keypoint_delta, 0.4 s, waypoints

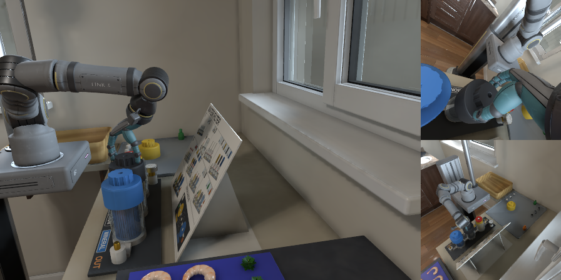R -235 271 763, 0 100 0, -90 0 43, 66, tips 13 0 105, 18 78 106, 3 78 105. Base. Camera 449, -2 29 96, 100 5 0

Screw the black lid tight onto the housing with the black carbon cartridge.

R499500502505499497497500502t500500500m500500500 B500500500
